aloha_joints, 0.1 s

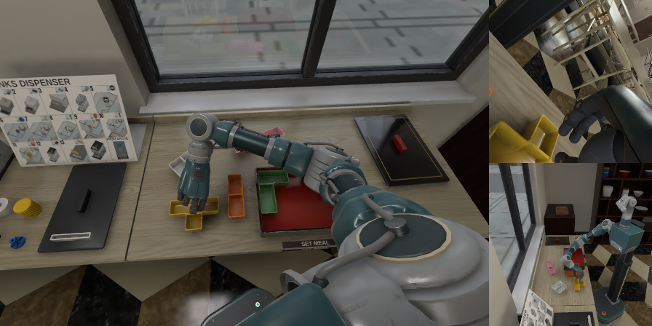R joints 39 32 -51 89 94 -96 -117, 422 -47 97, 6 33 -94, -91 41 8, 17, tips 15 31 124, 24 63 125, 6 63 125, -10 40 66, -21 39 60. Torso joints 752. Base. Head -29 56. Camera 116 -38 701, 49 -27 -83, -49 -87 0
[0.677, 0.566, -0.883, 1.559, 1.638, -1.669, -2.043, 0.18, 0.015, 0.031, 0.124, 0.024, 0.063, 0.125, 0.006, 0.063, 0.125, -0.010, 0.040, 0.066, -0.021, 0.039, 0.060, 0.752, 0.000, 0.000, 0.000, -0.508, 0.975]

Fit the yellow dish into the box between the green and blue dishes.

[0.667, 0.516, -0.907, 1.515, 1.594, -1.631, -2.052, 0.17, 0.015, 0.031, 0.124, 0.024, 0.062, 0.125, 0.006, 0.062, 0.125, -0.010, 0.040, 0.066, -0.021, 0.039, 0.060, 0.752, 0.000, 0.000, 0.000, -0.507, 0.975]
